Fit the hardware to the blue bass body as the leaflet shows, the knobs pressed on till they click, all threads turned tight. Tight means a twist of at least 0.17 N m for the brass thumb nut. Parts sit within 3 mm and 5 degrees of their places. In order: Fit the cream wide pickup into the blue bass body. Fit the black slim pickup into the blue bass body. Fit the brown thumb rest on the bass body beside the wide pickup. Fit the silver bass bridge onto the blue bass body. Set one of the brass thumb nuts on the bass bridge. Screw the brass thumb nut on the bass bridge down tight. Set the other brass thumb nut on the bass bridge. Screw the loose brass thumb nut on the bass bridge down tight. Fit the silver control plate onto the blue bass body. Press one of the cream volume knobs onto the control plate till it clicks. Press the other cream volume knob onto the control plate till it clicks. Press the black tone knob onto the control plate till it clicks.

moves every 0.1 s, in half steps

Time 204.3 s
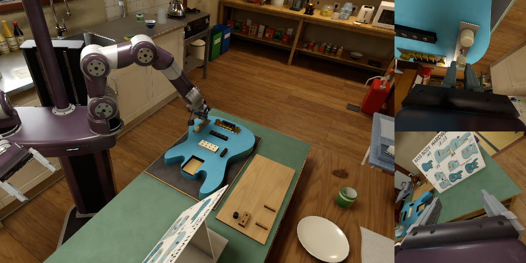C538 R396648367579549463442537427094e334561421 L518680511528581551413499550022e456583465

hold
hold
L498498498
L500498498
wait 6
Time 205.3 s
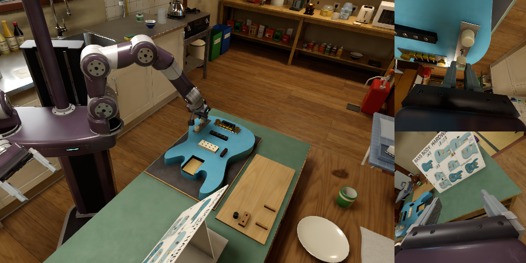C538 R396648367579549463442537427094e334561421 L518680511529581551413499550022e457583465

L496500498
L496504498
L496508498
L496510498
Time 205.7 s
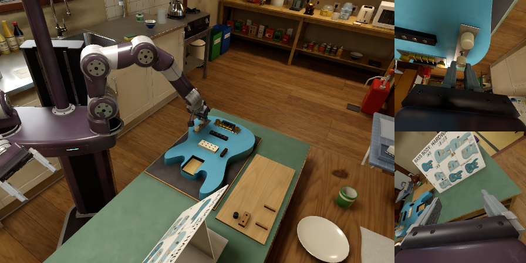C538 R396648367579549463442537427094e334561421 L518681510529581551413499550022e457584465

L498508500
L498506500
L498506500
L498506500
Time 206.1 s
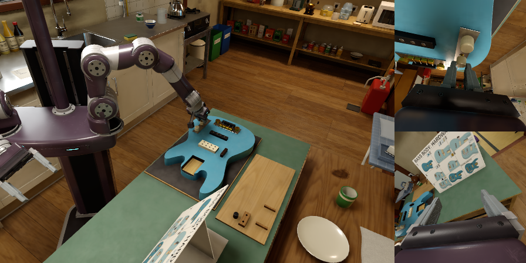C538 R396648367579549463442537427094e334561421 L518683510529581551413499550022e457585466

L496508500
L496508498
hold
L498500500498500500500
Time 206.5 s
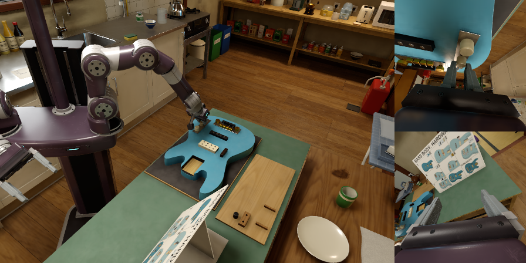C538 R396648367579549463442537427094e334561421 L518685510529581551413500550022e457586466

hold
hold
L498506500
L498510498
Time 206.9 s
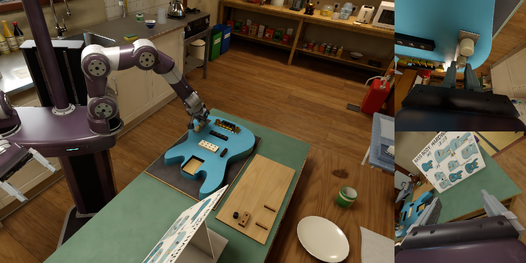C538 R396648367579549463442537427094e334561421 L518685510529581550413500550022e458586466

L496516498
L496520498
hold
hold
L496510498
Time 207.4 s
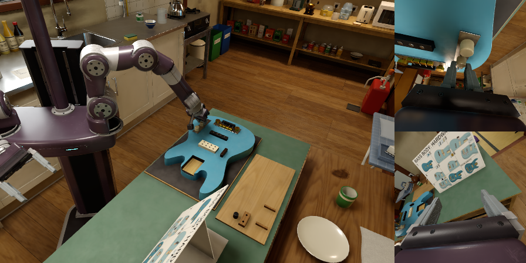C538 R396648367579549463442537427094e334561421 L518685510530581551413501550022e457587466

L496504498
hold
L496502498
hold
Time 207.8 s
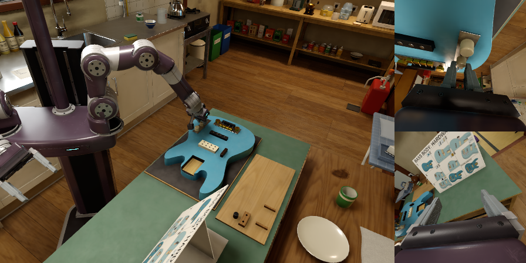C538 R396648367579549463442537427094e334561421 L518685510529581550413500550022e457587466

hold
L498498500500500500500
hold
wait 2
L498498500500500500510
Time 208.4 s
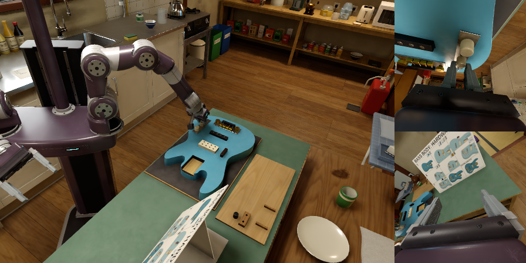C538 R396648367579549463442537427094e334561421 L518685510529581550413500550022e457587466

hold
hold
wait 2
L498484498
L496468498
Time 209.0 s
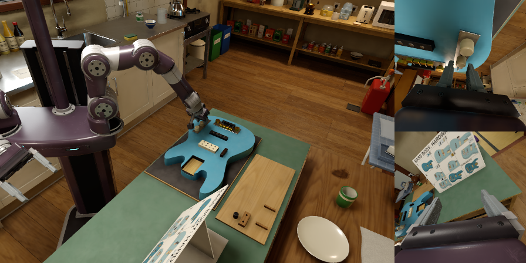C538 R396648367579549463442537427094e334561421 L518684510529581550413500550032e457586466

L498464498500504502500
L502468498500508502500
L509468489500518500500
L520462478500528500504
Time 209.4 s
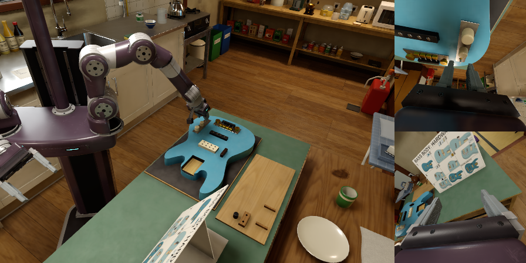C538 R396648367579549463442537427094e334561421 L519677509532582548417500556032e455580465

L531456463498534500500
L541452449498536500500
L550452436498536502500
L555454427498536502500
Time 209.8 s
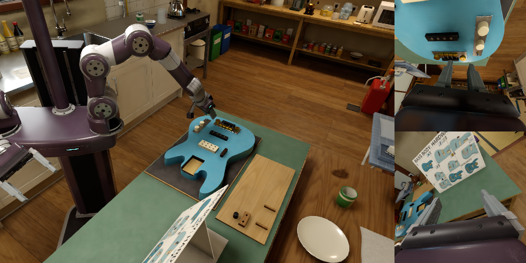C538 R396648367579549462442537427094e334561421 L528667499543582538434500575036e455572463

L555456419498538500500
L554460412500538500500
L552466406500536500500
L551470402498536500500
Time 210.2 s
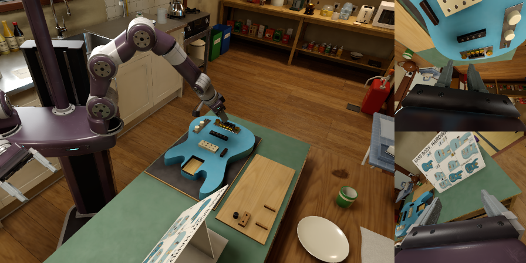C538 R396648367579549463442537427094e334561421 L540659481550583525457499590036e458566458

L547476398498536502500
L543484395498536502500
L538490393498536500500
L532496392498536500500
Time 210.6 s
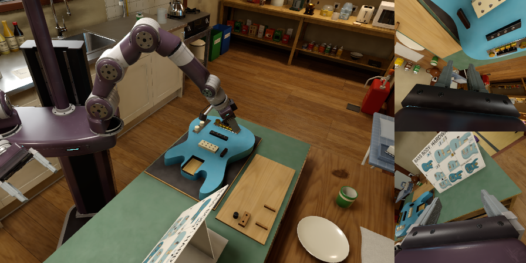C538 R396648367579549463442537427094e334561421 L550655459554583511482499598036e463565452

L526502390498536500500
L522508388498538500500
L516516387500538500500
L512522389500538500500
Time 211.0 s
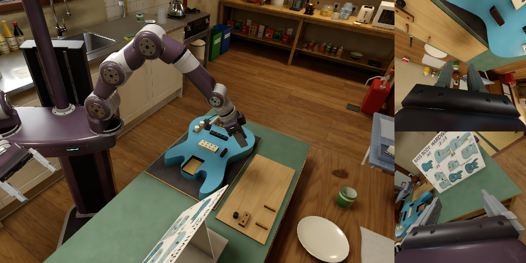C538 R396648367579549462442537427094e334561421 L555657435554584496509499600036e467569445

L506528390498538502500
L499534394498538502500
L493540397498538500500
L489544401498538500500
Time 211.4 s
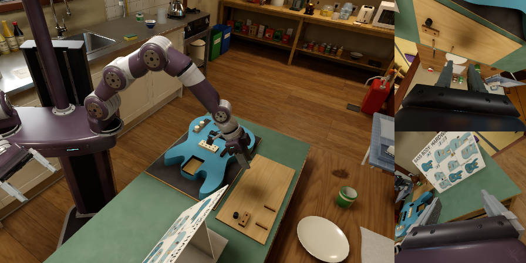C538 R396648367579549463442537427094e334561421 L556665412550584482536499593036e473575438

L484548408500538502500
L480552414500538502500
L479554424500538502500
L478554434498538500500
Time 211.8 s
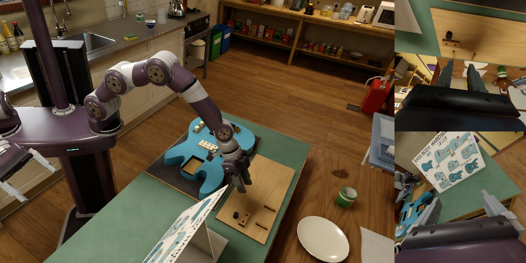C538 R396648367579549463442537427094e334561421 L553676394542585470560499580036e477584431

L479550448498536500500
L481546462498534500500
L484536476500528502500
L489526489500520502500
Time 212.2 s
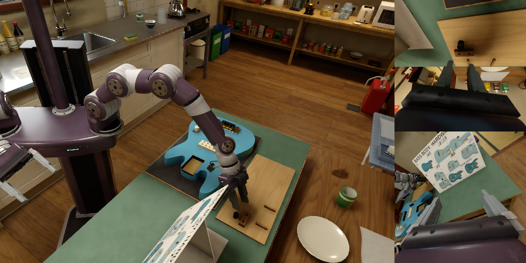C538 R396648367579549463442537427094e334561421 L550686385533586460578499563036e480592428

L494524497500512500500
L496526500
L498518502
L498506502
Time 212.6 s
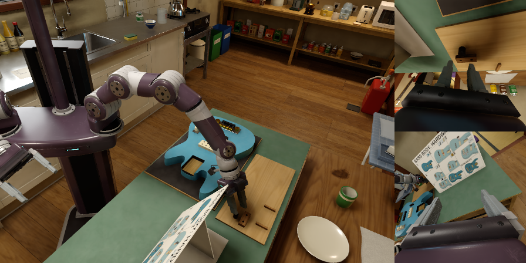C538 R396648367579549463442537427094e334561421 L549691385531586459581499559036e482596428

hold
hold
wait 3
L496496502
hold
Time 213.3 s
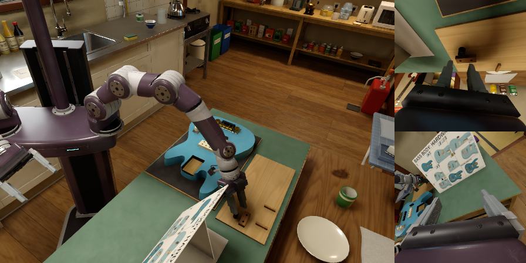C538 R396648367579549463442537427094e334561421 L549691385531586459581499559036e482596428

hold
L498498502
hold
L498502502
L498514500
L498522500498500500500
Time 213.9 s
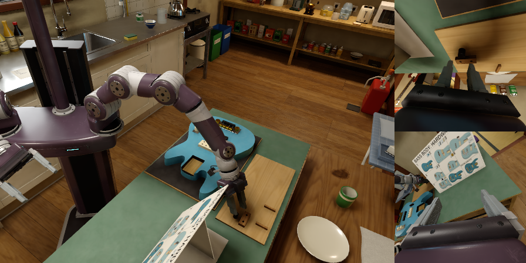C538 R396648367579549463442537427094e334561421 L549693385531586459581499559036e482597428

L498524500
L498522500
L498518500
L498512502
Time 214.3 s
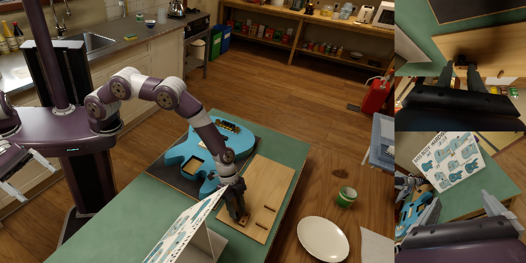C538 R396648367579549463442537427094e334561421 L549698384531585458581500559036e483602427

L498506502
hold
hold
hold
L498496502500500500465
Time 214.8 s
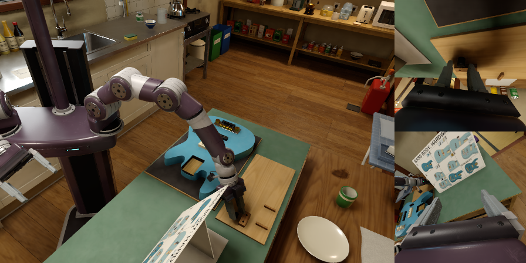C538 R396648367579549463442537427094e334561421 L549699384531585458581500559036e484602427

hold
hold
hold
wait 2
L498476500
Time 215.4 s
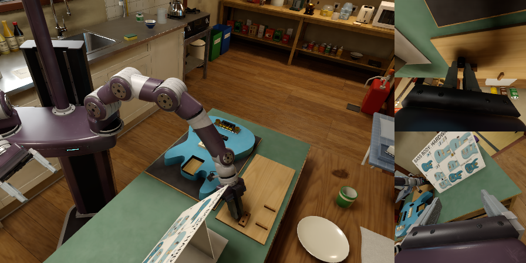C538 R396648367579549463442537427094e334561421 L549699384531585458581500559018e484602427

L498456500
L498450502500498500500
L497452508500494500500
L496452528500486500500
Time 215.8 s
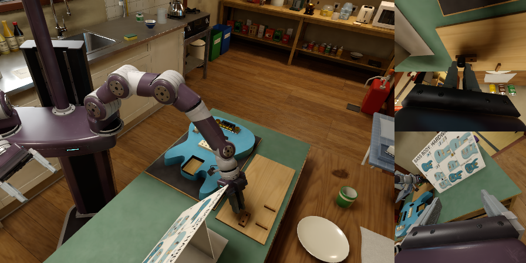C538 R396648367579549463442537427094e334561421 L549691385532585458580500560018e481595428

L491454553500478500500
L485458579500474500500
L481464597502476500500
L481470605502478502500
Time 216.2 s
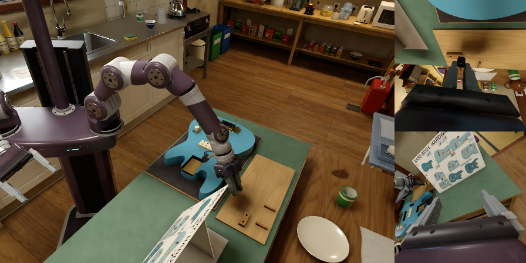C538 R396648367579549463442537427094e334561421 L547681400539585464568499573018e475585435

L481476607502480502500e478462548
L478480609500480502500e478468548
L478484609500480502500e478474548
L478484609502482500500e476478548
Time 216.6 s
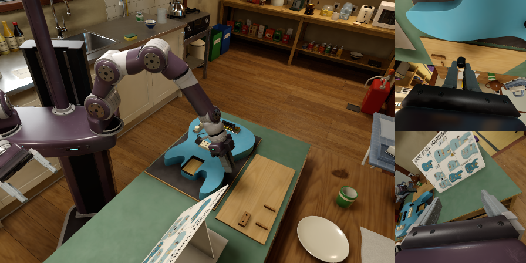C538 R396648367579549463442537427094e334561421 L543676423543585470557500582018e469578446

L479486607502484500500
L479488607502484502500
L479488607502482502500
L479490607502482500500
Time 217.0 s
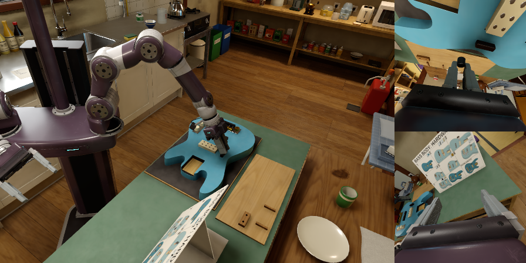C538 R396648367579549463442537427094e334561421 L539674443546585475548500588018e464574456

L479492607500484500500
L480492609500484500500
L480492609502482500500
L480494609502482502500
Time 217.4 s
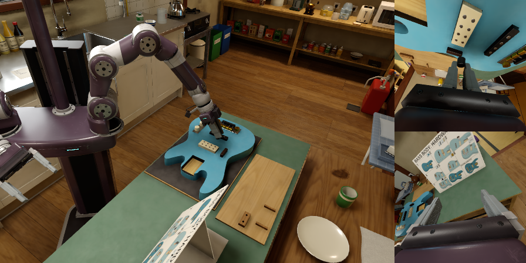C538 R396648367579549463442537427094e334561421 L535671469549585482535500594018e459573465

L479494607502482502500
L481496607502482500500
L481500607502480500500
L480502609500480500500
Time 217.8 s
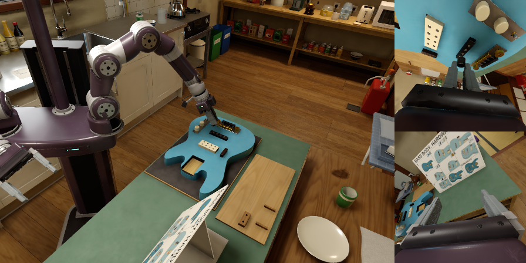C538 R396648367579549463442537427094e334561421 L530671491551585488522500597018e457573474

L478506609500478500500
L481510605502476500500
L482518595502474500500e502516542
L486524569502474500500e505516533
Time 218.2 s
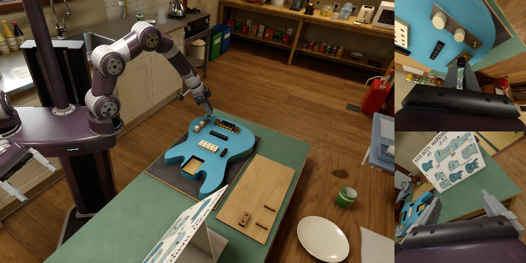C538 R396648367579549463442537427094e334561421 L526673514552586496506501600018e457577484

L490526543502478500500e506518519
L494528520502486500500e509518511
L495524506
L498514500
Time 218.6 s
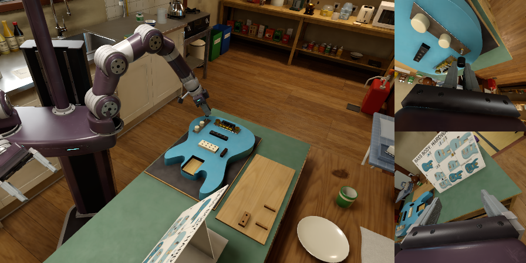C538 R396648367579549463442537427094e334561421 L525679520552586503495500600018e458580487

hold
hold
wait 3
L498498496
hold
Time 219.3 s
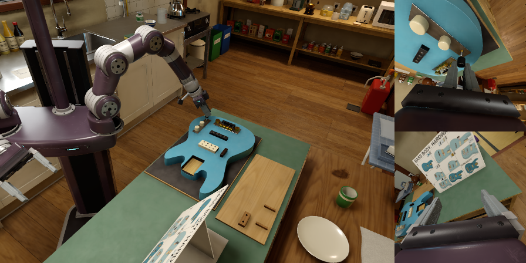C538 R396648367579549462442537427094e334561421 L525680519552586503495500600018e459581487

hold
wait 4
L500502498
L500506498
L500508498
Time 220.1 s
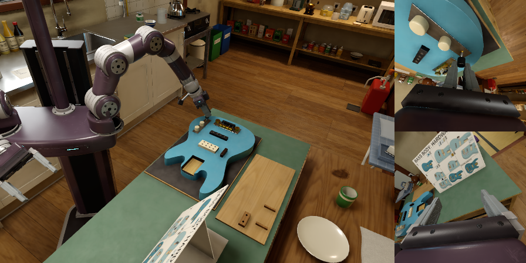C538 R396648367579549462442537427094e334561421 L525681519552586503495500600018e459581487

L498508498
L498508498
L498506498
L498506498
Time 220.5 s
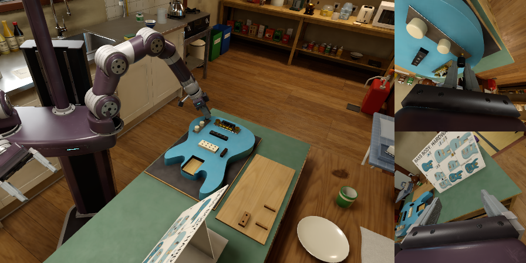C538 R396648367579549463442537427094e334561421 L526683519552586503495500600018e459583487

L498506498
L498508498
L498506500
L498504500
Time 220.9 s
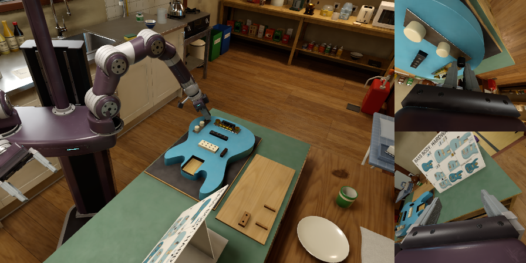C538 R396648367579549462442537427094e334561421 L526685519552586503495500600018e460584488

L498502498
hold
hold
L498506498
